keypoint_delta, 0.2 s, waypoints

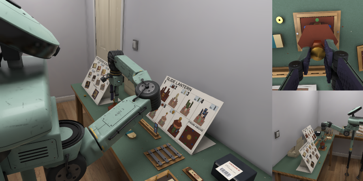R -94 456 935, 0 100 0, -47 0 88, 22. Base. Camera 1438, 2 39 92, 100 -6 0

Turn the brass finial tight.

R500499500468501508531501493 B500501500
